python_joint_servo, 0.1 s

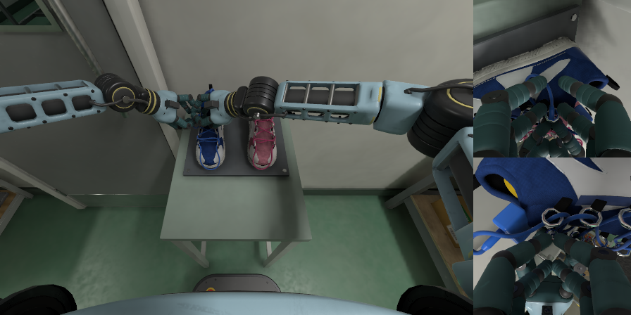R joints 90 23 -102 93 -112 24 68, 570 106 968, 41 71 -57, -80 -1 -60, 0, tips 19 -7 131, 19 9 131, -19 6 132, -19 -6 132. L joints 103 53 -118 100 -78 27 26, 592 138 938, 44 -54 -72, 83 -5 55, 13, tips 19 15 131, 19 -15 131, -19 -14 131, -19 15 131. Torso joints 682. Base. Head 0 55. Camera 142 1 1371, 56 0 -83, 0 -100 0
right.servo_j([1.573, 0.408, -1.787, 1.621, -1.950, 0.420, 1.184])
right.gripper.move(0.000)
right.move_thumb(0.019, -0.007, 0.131)
right.move_index(0.019, 0.009, 0.131)
right.move_middle(-0.019, 0.006, 0.132)
right.move_ring(-0.019, -0.006, 0.132)
left.servo_j([1.790, 0.921, -2.055, 1.749, -1.354, 0.471, 0.455])
left.gripper.move(0.013)
left.move_thumb(0.019, 0.015, 0.131)
left.move_index(0.019, -0.015, 0.131)
left.move_middle(-0.019, -0.014, 0.131)
left.move_ring(-0.019, 0.015, 0.131)
torso.move(0.682)
base.move(0.000, 0.000, 0.000)
head.move(0.001, 0.959)

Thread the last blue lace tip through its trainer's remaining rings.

right.servo_j([1.573, 0.408, -1.787, 1.621, -1.951, 0.421, 1.185])
right.move_thumb(0.019, -0.004, 0.130)
right.move_index(0.019, 0.004, 0.129)
right.move_middle(-0.019, -0.002, 0.129)
right.move_ring(-0.019, 0.002, 0.129)
left.servo_j([1.790, 0.930, -2.053, 1.753, -1.351, 0.475, 0.447])
left.gripper.move(0.014)
left.move_thumb(0.019, 0.014, 0.130)
left.move_middle(-0.019, -0.016, 0.132)
